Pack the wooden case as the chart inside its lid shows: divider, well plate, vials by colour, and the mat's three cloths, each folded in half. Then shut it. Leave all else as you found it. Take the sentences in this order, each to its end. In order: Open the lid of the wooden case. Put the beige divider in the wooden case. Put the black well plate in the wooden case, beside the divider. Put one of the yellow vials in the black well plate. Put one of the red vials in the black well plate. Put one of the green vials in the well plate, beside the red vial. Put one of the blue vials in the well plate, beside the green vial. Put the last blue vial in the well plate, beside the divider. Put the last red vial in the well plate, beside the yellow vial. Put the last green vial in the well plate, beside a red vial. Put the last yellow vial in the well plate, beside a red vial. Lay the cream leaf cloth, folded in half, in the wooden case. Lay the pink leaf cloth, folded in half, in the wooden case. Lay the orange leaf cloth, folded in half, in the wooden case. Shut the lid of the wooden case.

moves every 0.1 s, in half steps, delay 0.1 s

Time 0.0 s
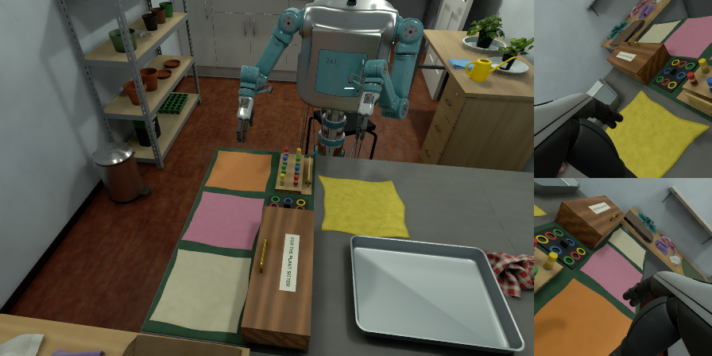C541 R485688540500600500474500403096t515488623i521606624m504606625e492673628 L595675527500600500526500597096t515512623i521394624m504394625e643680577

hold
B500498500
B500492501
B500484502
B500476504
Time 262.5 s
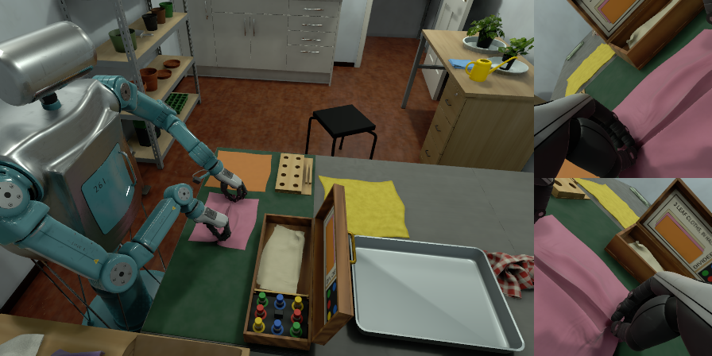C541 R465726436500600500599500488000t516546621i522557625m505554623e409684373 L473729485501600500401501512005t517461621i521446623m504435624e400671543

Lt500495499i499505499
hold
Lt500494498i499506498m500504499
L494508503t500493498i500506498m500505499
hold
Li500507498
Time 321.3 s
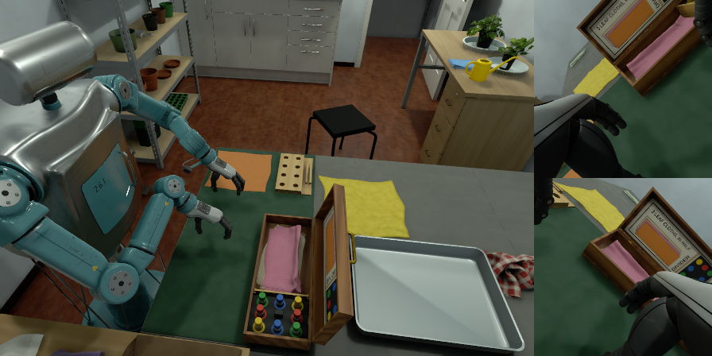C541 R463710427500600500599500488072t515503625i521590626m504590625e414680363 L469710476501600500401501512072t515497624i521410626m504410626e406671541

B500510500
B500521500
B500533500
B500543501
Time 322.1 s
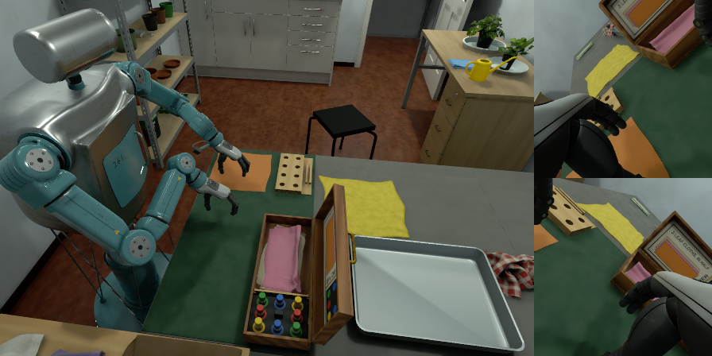C541 R467710457500600500599500488072t515503625i521590626m504590625e418680389 L473710506501600500401501512072t515497624i521410626m504410626e409671567

B500564501
B500563500
B500559500
B500553500
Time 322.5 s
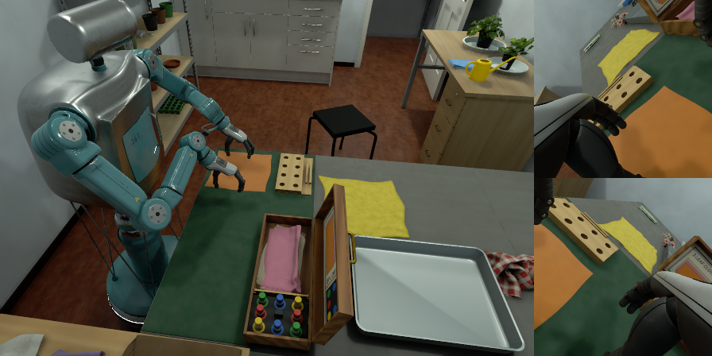C541 R470710485500600500599500488072t515503625i521590626m504590625e422680417 L476710534501600500401501512072t515497624i521410626m504410626e412671596

B500546501
B499538501
B499528500
B500516500
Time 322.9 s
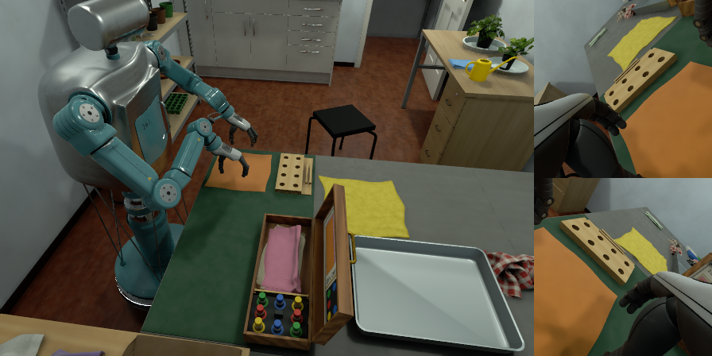C541 R472710505500600500599500489072t515503625i521590626m504590625e424680438 L478710554500600500401500512072t515497624i521410626m504410626e414671617

B501506500
hold
hold
hold
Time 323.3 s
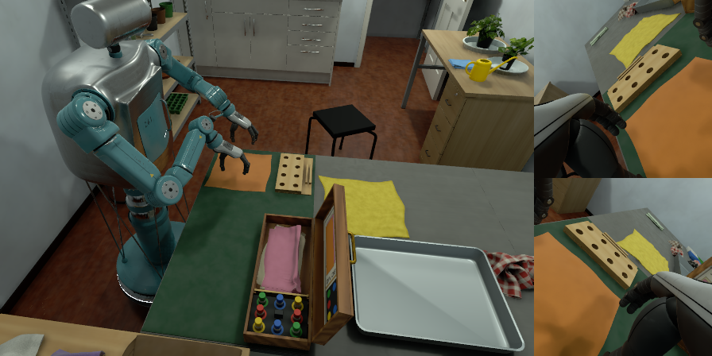C541 R473710507500600500599500488072t515503625i521590626m504590625e425680443 L479710556500600500401500512072t515497624i521410626m504410626e415671621

hold
hold
R500502500t500499500i500502500m500502500 L500502500
R500510500t500496500i500504500m500504500 L500510500t500504500i500496500m500496500
R500522500 L500522500
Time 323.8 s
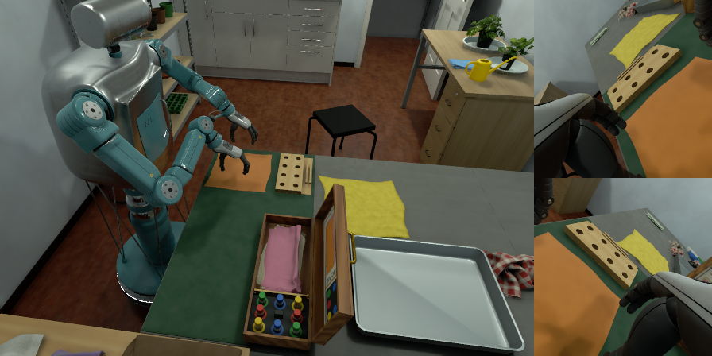C541 R473710507500600500599500489074t515503625i521591626m504591625e425680442 L479710556501600500401501512072t515497624i521409626m504410626e415671621

R500532500 L500532500
R498540502 L500538500
R498542502 L500542500
R500542502500500498500 L500542500
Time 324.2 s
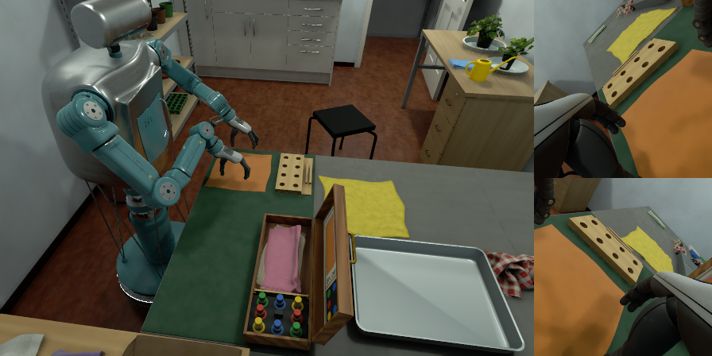C541 R473717507500600500599500488080t515499625i521594626m504594625e423681442 L479717556500600500401500512080t515501624i521406626m504406626e413672620

R500542500 L500542500
R500540502 L500540500
R498532502 L500532500
R498522502 L500522500
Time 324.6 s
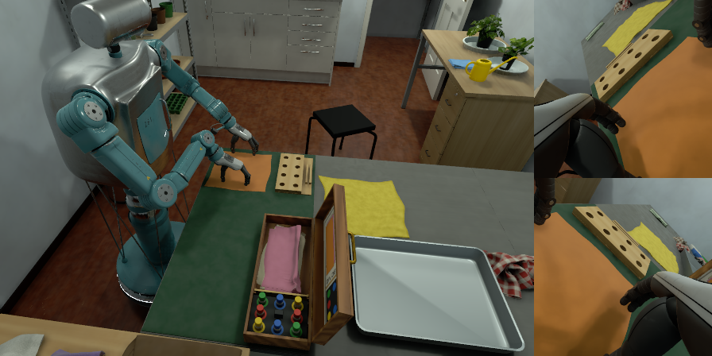C541 R473726508501600500599499488080t515499625i521594626m504594625e420683443 L479726556500600500401500512080t515501624i521406626m504406626e411674619

R500512500 L500512500
hold
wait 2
R500500500 L500502500
R500504500500502500500 L500504500
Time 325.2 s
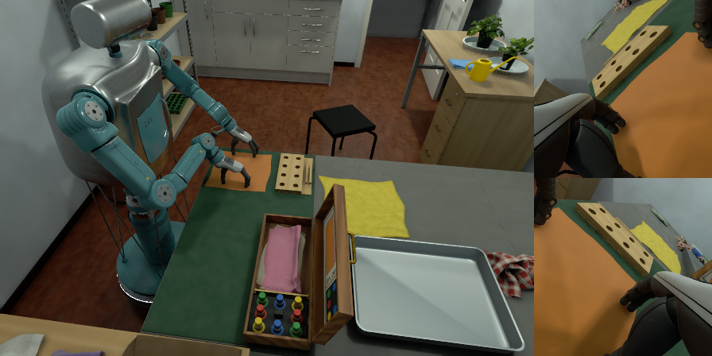C541 R473728508501600500599499488080t515499625i521594626m504594625e419684443 L479728556501600500401501512080t515501624i521406626m504406626e410675618

R500506500 L500506500
R500508500 L500508500
R500508500 L500508500
L498510500m500499500
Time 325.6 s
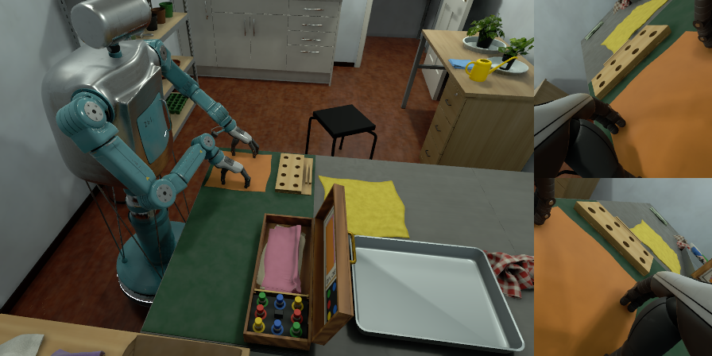C541 R473729508501600500599499488080t514499625i521594626m504594625e419684443 L479729556501600500401501512080t515501624i521406626m504406625e410675618

Rt501501500
Rm501501500 L498508500
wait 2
Rt501505500i500496500m500495500 Lt501494500i500504500m500505500
hold
Rt501506500 L500506500i500504500
Rt501507501i500496500m500494501 Lt500493501i500504500m500501501
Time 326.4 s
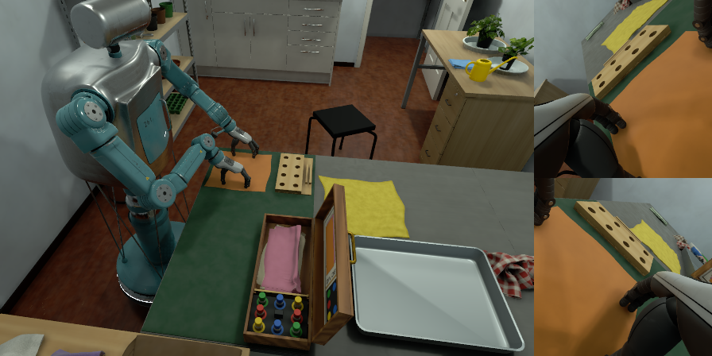C541 R473729508501600500599499487077t515500624i521590626m504593625e419684443 L479729556501600500401501512076t515499624i521409626m504407625e410676617

Lt500493501i500504500
Ri500496500m500499501 L498508500i500504500
Rt500505500i500496500 Li500504500
Ri500496500m501500500 Li500505500m501500500
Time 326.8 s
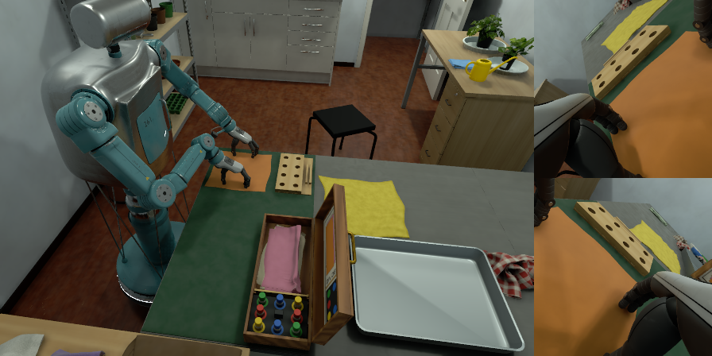C541 R473729508501600500599499488073t515502624i521586626m503593625e419684443 L479729556501600500401501512072t515497624i521414625m503406625e410676617

Ri500496500 L500506502i500505500
Rt501506500i500496500 Li500505500
Ri500496500 L500508500500502500500t500501500
Ri500495500 Li500505500
R500506500t500506500 Li500505500
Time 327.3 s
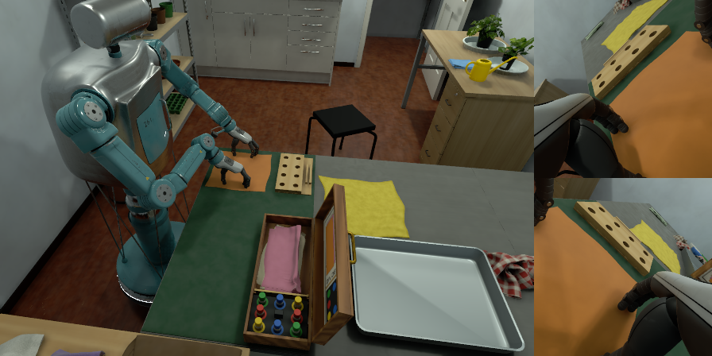C541 R473729508501600500599499487070t515504624i521583626m504594625e419684443 L479729556501600500401501512069t515497625i521419626m504406625e410676618

Rt500506500i500495500 Li500505500
Rt500506500i500495500 L498506502i500505500
Rt500507500i500495499 Li500505500
R500508500i500495499 L498508500i500505500
Ri500495500 Li500506500
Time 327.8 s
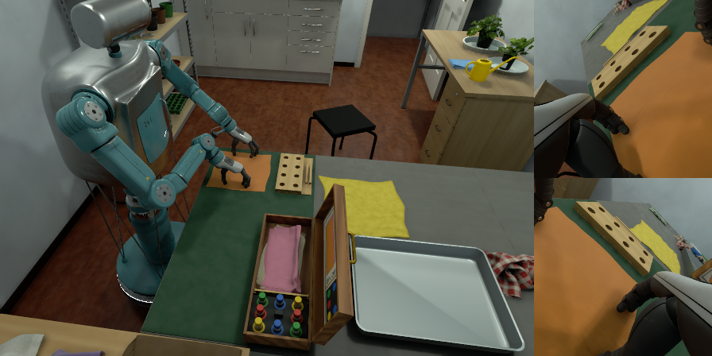C541 R473729508501600500599499487064t515506624i521578626m504593625e419684443 L479729556501600500401501512068t515497624i521422626m504407625e410675618

Rt500502500i500496500
R500506500i500496500 Lt500497500i500503499m500501500
Ri500495500 L496510502t501490500i500507498m500504500
Lt501484500i500510498m500506500
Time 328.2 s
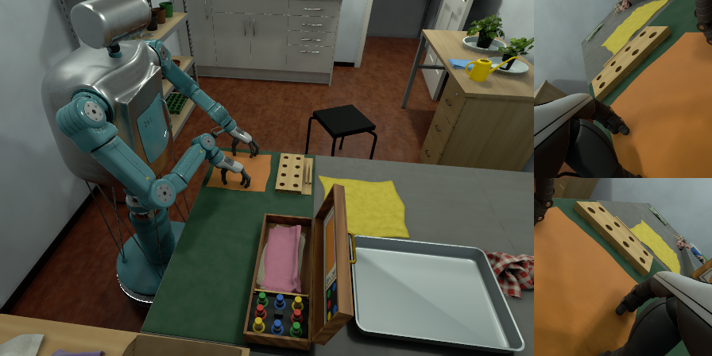C541 R473729508501600500599499487062t515506624i521573625m504594625e419684443 L479729556502600500401502512068t515498624i521423626m504407625e410676618

Ri500495500 L498508502t501482500i500510499m500507500
R500508500i500494500 Lt501482500i500507499m500508500
Rt500503501i500498500 Lt501483499i500506499m500508500
Rt501509500i500495499m500497500 L502506502t501484498i500505499m500508499
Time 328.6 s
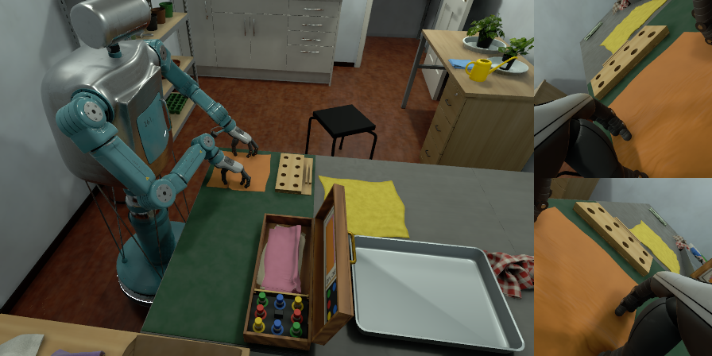C541 R473729508502600500599498487060t515507624i521571626m504593625e419684443 L479729556501600500401501512052t515490625i521435624m504412625e410675618

Rt501515500i500491498m500495500 Lt501484498i500505499m500508499
Rt501519499i500488497m500494500 Lt501486498i500506499m500509499
Rt502518498 Lt501488498i500507499m500508500
Rt502517498i500494499m500494500 L502506500t501490498i500506500m500506500
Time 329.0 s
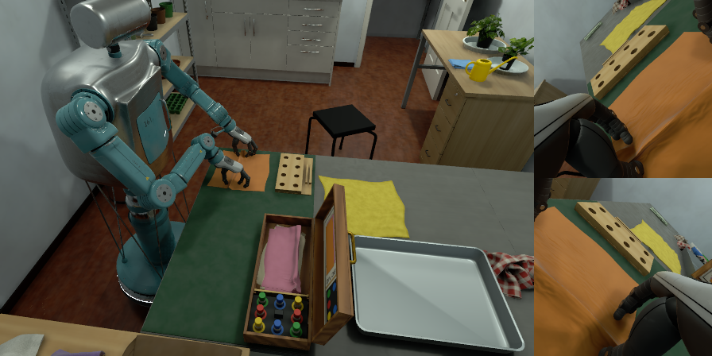C541 R473728508501600500599499488046t514514624i521562624m504590625e419684443 L479729556501600500401501512030t515476623i521442622m504421624e410675618

Rt501514497i500495499m500492499 Lt501492499i500506500m500506500
R498506498t500509498i500494499m500492499 L498506500t500495499i500505500m500506500
Rt500507499i500494499m500491500 L498508500t500495499i500505499m500507500
R496506498m500492500 Lt500495499i500505499m500507500
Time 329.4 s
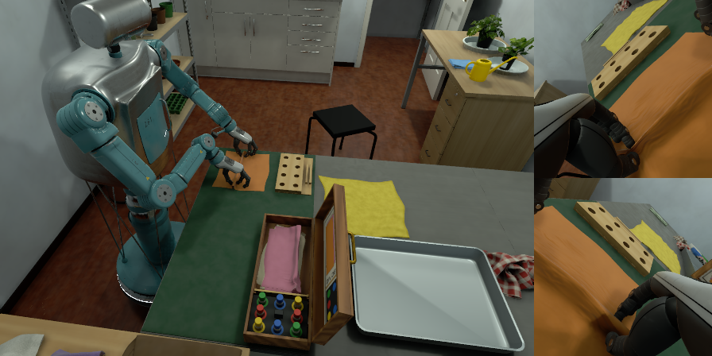C541 R473729508501600500599499488024t516531622i521555622m504585624e419684443 L480729556502600500401502512016t516467622i521448623m504425624e410676618

R498508498t500504500i500496500m500492500 Li500505499m500507500
Rt500504500i500496500m500492500 Lt500495499i500505499m500507499
Rt500504499i500496499m500491499 L494510501t500495499i499506498m500507499
Rt500505499i500496499m500491499 Lt500494499i499506498m500507499
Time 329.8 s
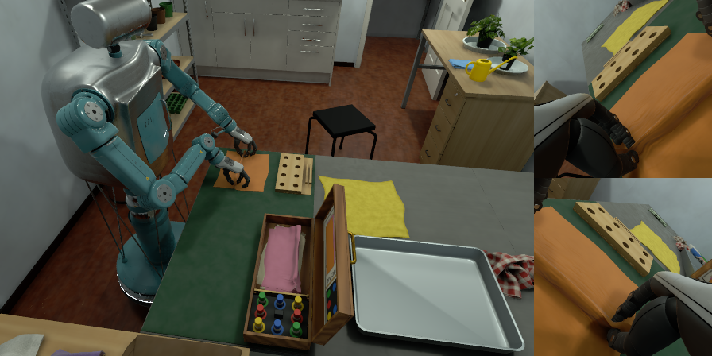C541 R473729508502600500599498488017t516535622i521551623m504582625e419684443 L480729556502600500401502512011t516465622i521450623m504429624e410676617

Ri499495499m500491499
R496508500t500505499 Lt501494499i500507498m500506500
Rt500505499i499494499m500494500 Lt501493498i500508497
Rt501506498i500494498m500494500 Lt501492498i499509498m500504500
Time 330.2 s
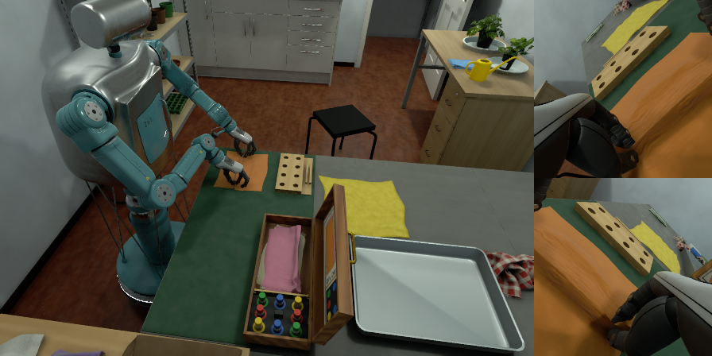C541 R473729508502600500599498488012t516536622i520550623m504576624e418684443 L480729556502600500401502512007t516464622i521450624m504434624e410676617

Rt501507498i500493498m500494500 Li499509497
Lt501491497i499509497m500504499
Rt501508498m500494499 L494510503t501489497i499510496m500503499
Ri500493497m500494499
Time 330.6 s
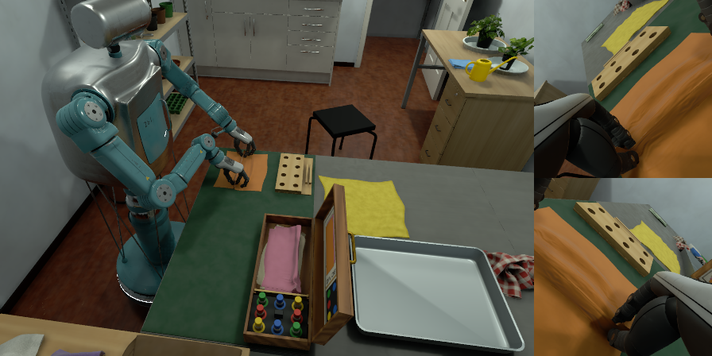C541 R473729508502600500599498488011t516535622i521549624m504575625e419684443 L480729556502600500401502512006t516465623i521451625m504438624e410676617

Lm500502500
Rt501509497i499492497m500497500 Lt501489497i499511496m500502500
hold
R496504498i499491497m500498500 L494506503500500504500t502488496i500512495m500502500
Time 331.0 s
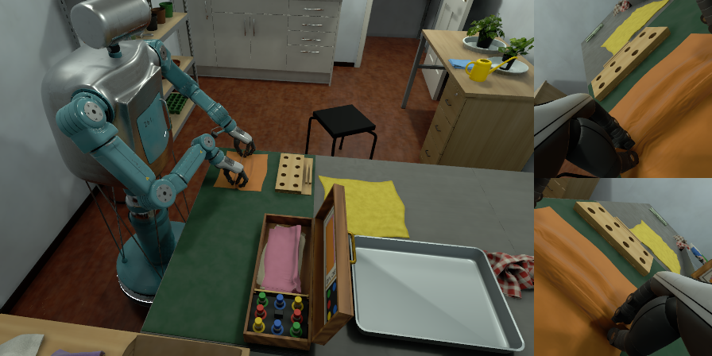C541 R473729508502600500599499487008t516536622i521549624m504569624e419684443 L480729556502600500401502512004t515465623i519451625m504440623e410676618

R496498496t501510497 L494500505t502487496i500512495
R496494498500498502500i499490496m500498500 L496496502
R498492500t501511497 L498492502t501486496m500501500
R500494498 Li501513495
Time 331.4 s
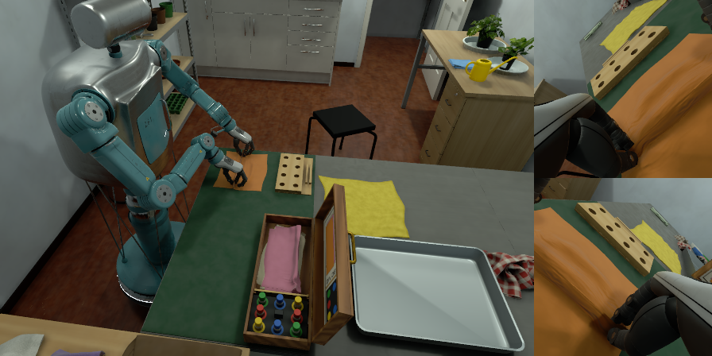C541 R472728508501600500599499488006t516536623i522548625m504567624e418684443 L479728556500600500401500512003t514465623i518451625m504442624e410675618

Rt501511497i498490496m500499500 Lm500501500
Rt501511497i498489496m500499500 L500500502
Rt501512496
Rt501513496i498488495m500498500 Lm500501500
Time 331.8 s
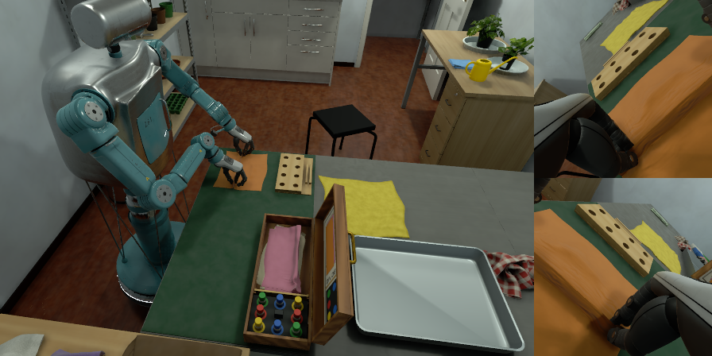C541 R472727508501600500599500488006t516536623i522548625m504565624e419684443 L479728556500600500401500513003t513465624i517451625m504443624e410675618

hold
R502500498 L502500502
R504498498498502500500t500506498i498499499m500502501 L504496502500498500500t503493498i503504499m500496501
R508494497t500494500i499514502m500506501 L508492501t502505500i504489501m500489501
R508496497t500486501i500521502m500508502 L508492501t501513501i502478502m500486502
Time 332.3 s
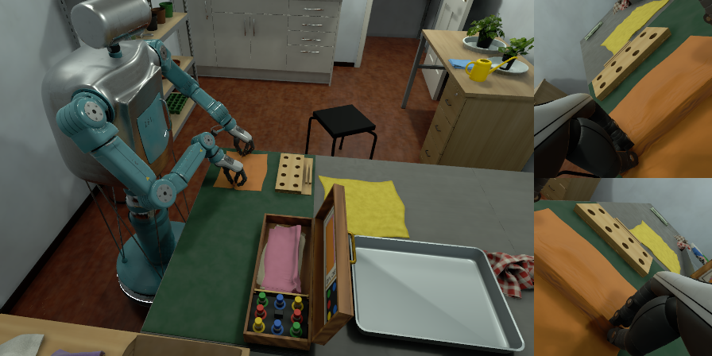C541 R473727508500600500599500488006t515536624i522548625m504565624e419684443 L479727556500600500401500512004t515465624i519450625m504441624e410675618

R506498499t500485501i499523500m500506501 L506498499t500515501i502477500m500489501
R506500499t500490501i499514499 L506500499t500510500i501485499
R506500499 L506500499t500503500i500495499
R506500499t500499500 L506500499
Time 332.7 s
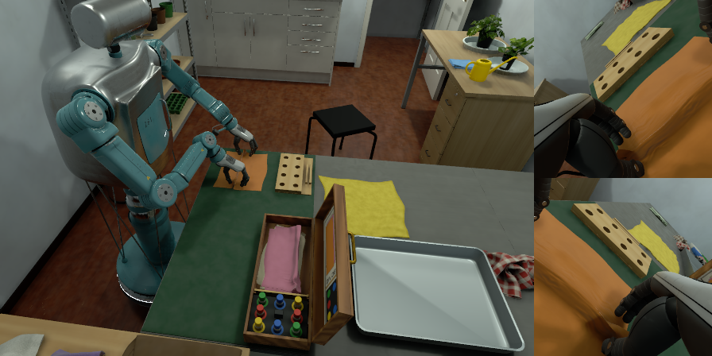C541 R474726507500600499599500488035t515522625i521571626m504572626e420684443 L481726556500600500401500512035t515478624i521428625m504428625e411675618

R506500499 L506500497
R506500499 L504500498502500500500
R504500500 L504500500
R504500500
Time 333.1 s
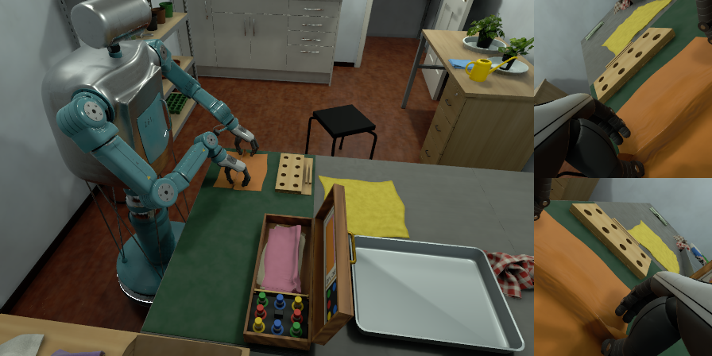C541 R476726507500600499599500488036t515521624i521572626m504572626e420683443 L482726556500600500401500512035t515478624i521428625m504428625e412675617

L504500502
hold
hold
R500502500
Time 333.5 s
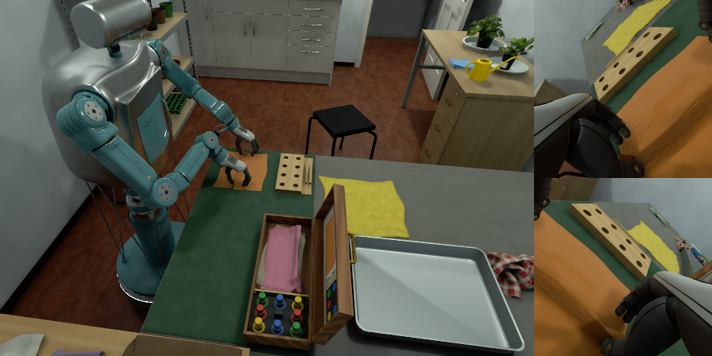C541 R476726507500600499599500488036t515521624i521572626m504572626e420683443 L482726556500600501401500512035t515478624i521428625m504428625e412675617

R500506500 L500504498
R500508500 L500508498
R500508502 L498510500
R500506502 L498506500
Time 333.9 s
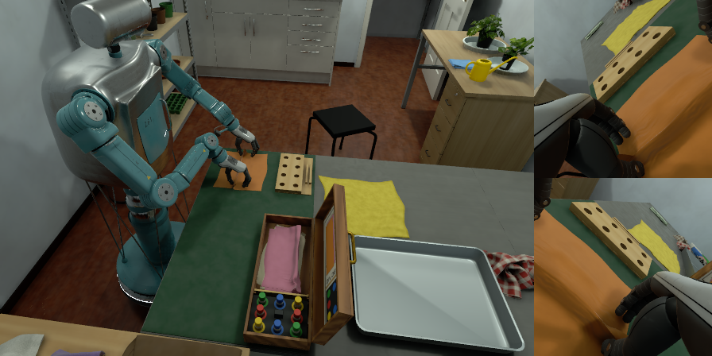C541 R476728507500600499599500488036t515521624i521572626m504572626e420683443 L482727556500600500401500512035t515478624i521428625m504428625e412676616

L500504500
hold
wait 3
R500502500 L500502500
R500504500 L500504500
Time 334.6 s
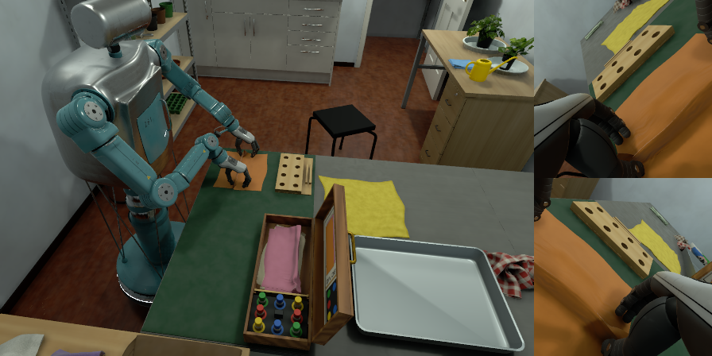C541 R476728507500600499599500488036t515521624i521572626m504572626e420683444 L482728556500600500401500512035t515478624i521428625m504428625e412676616

R500506500 L500506500
R500506500 L500506500
R500508500 L500508500
Rt500501500
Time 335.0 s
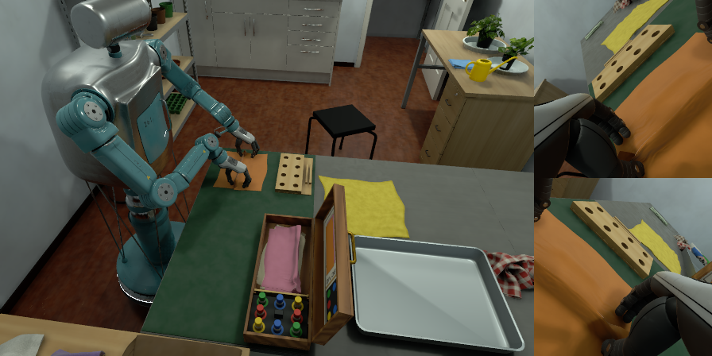C541 R476728507501600500599499488036t515521624i521572626m504572625e420683444 L482729556501600500401500512035t515478624i521428625m504428625e412676616

R500506500 Li501500500
hold
L498506500
hold
Rm499500500 Lm499499500
hold
Ri501500500
Rt500505500i501495500m500495500 Lt500495500i500505500m500504500
hold
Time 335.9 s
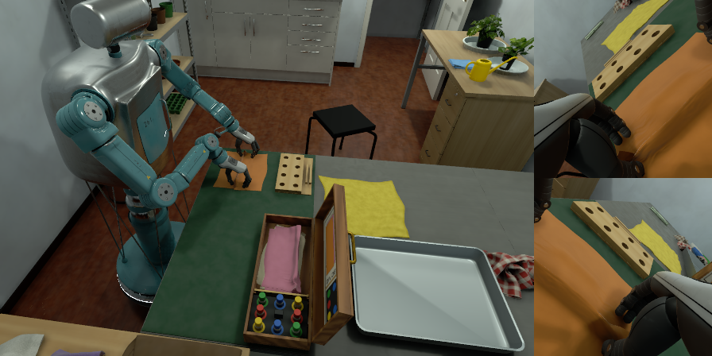C541 R476728507500600500599499488035t515521624i521572625m503572625e420683444 L482729556501600500401501511035t515478624i521428625m504428625e412676616

Rt500506500i500494500m501495500 Lm501504500
Rt501501500i500494500m501495500 Lt500494500i500506500m500505501
Ri500494500m500495500 Lt500494500i500506500
Ri500494500m500495500 Lt500493500i500507500m500505500
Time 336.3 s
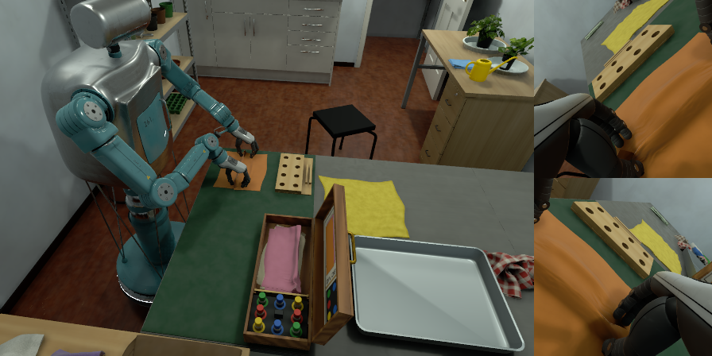C541 R476728508500600500599500488028t514522625i522564626m504566626e420683444 L482728556501600500401501512029t515476625i521432626m504433626e412676616

Ri500493500m500494500 Lt500493499i500507499m500506499
Ri500493500m500494500 Lt500492499i500507499m500502499
R498506500i499491499m500494500 L500506500i500506499
Ri499497499m500494500 Lt501493499i500504500
